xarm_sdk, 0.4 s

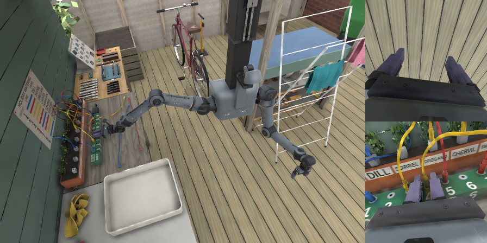R 8 -1063 854, -5 -99 -15, -100 5 -1, 21. L 494 393 442, 0 0 -100, 0 100 0, 94. Base. Camera 1092 -520 1976, -67 7 -74, 20 98 -9
right.set_servo_cartesian([7.6, -1062.6, 854.3, -177.5, -81.2, -95.3])
right.set_gripper_position(194)
left.set_servo_cartesian([494.3, 392.8, 442.0, 180.0, 0.0, -180.0])
left.set_gripper_position(850)
base.move(0.0, 0.0, 0.0)

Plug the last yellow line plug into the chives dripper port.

right.set_servo_cartesian([8.4, -1052.0, 861.4, -177.3, -81.1, -95.5])
left.set_servo_cartesian([494.4, 391.9, 441.8, 180.0, 0.0, -180.0])
base.move(0.1, 0.1, 0.0)
